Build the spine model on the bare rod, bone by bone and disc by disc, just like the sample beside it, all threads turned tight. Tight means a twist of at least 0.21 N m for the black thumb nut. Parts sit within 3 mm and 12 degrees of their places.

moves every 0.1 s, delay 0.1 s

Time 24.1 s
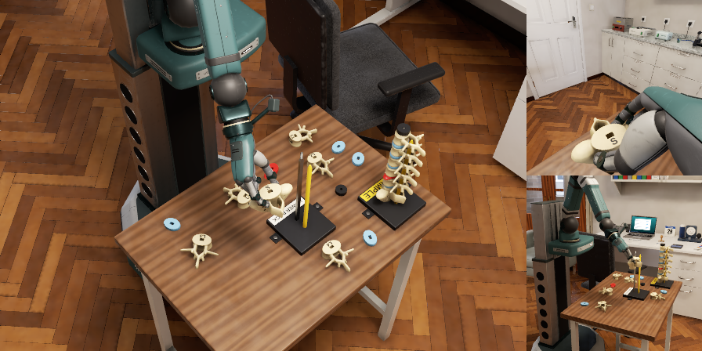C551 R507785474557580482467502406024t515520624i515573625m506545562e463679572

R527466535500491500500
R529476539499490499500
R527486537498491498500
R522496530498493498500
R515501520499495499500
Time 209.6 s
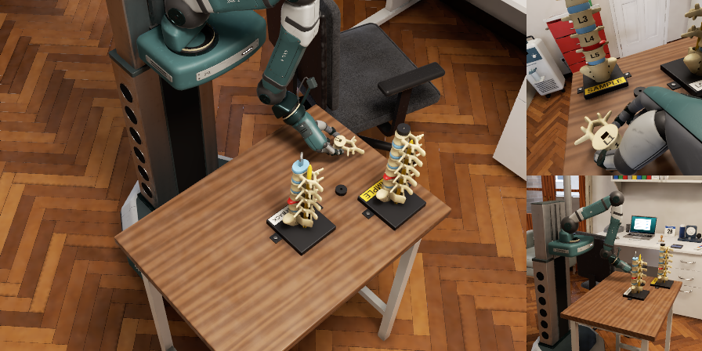C551 R551841553571565527518521404020t516522624i514569625m507544564e518717560

R503452461498497517500
R502451459499497516500
R497451460499501511500
R492452461499505504500
R488454463497510495500
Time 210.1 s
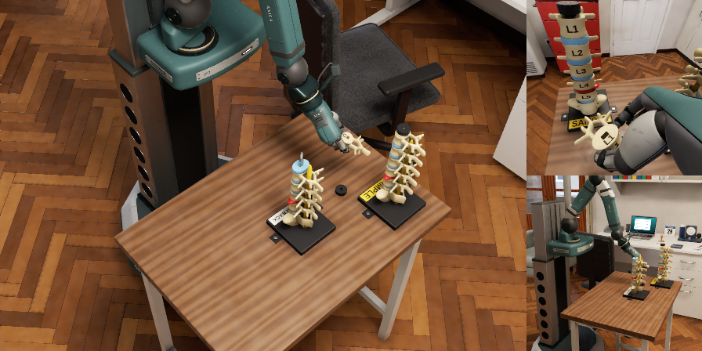C551 R551817533551582526515522403020t516522624i515569625m507545563e490688568

R485454464495514489500
R482455466495516486500
R479457466495516485500
R473462467496516487500
R466468469499517489500
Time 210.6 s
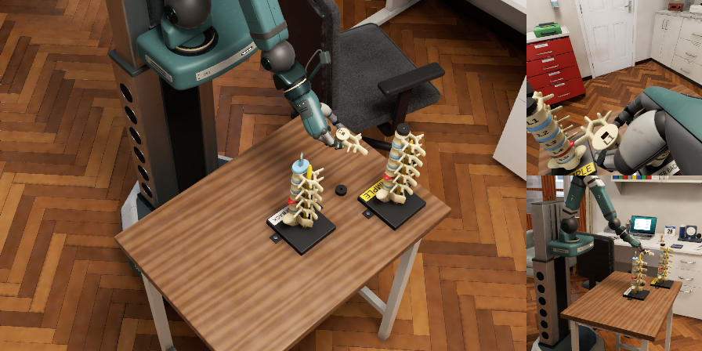C551 R543790512571570504492514401020t516522624i515569625m507545563e470679577

R458475472502518492500
R455482475503518494500
R460490480503515496500
R470497485502511497500t500519496
R483502491501506499500
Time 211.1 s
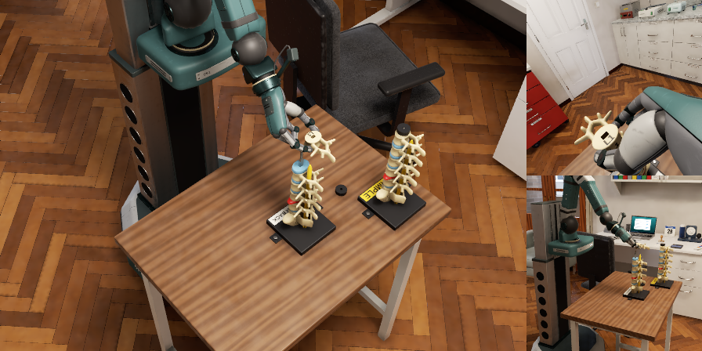C551 R525779500578561485467519407020t516522624i515569625m507545563e461677584

R493504496
hold
hold
hold
R499502499
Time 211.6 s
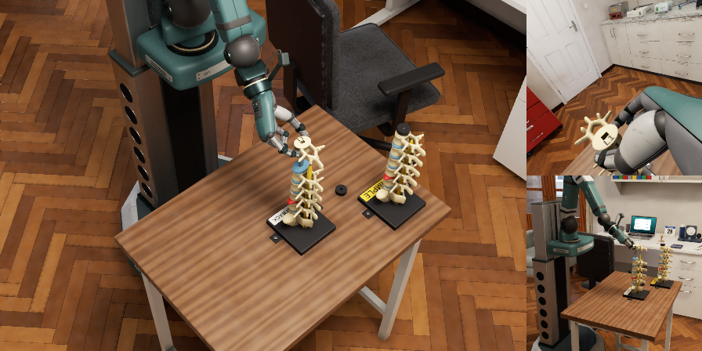C551 R521780497578560482463521409020t515522624i515569625m507545563e461677583

R499503498499500499500
R500504498498500499500
R500506499
R499505500
R499504500
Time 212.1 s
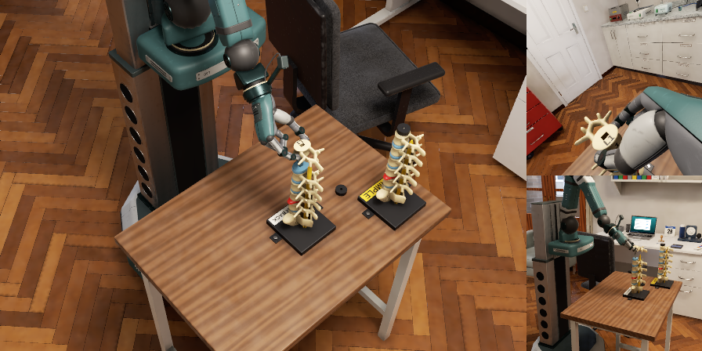C551 R521782497578560481463519409020t515522624i515569625m507545563e462678581

hold
hold
R500500500
hold
hold
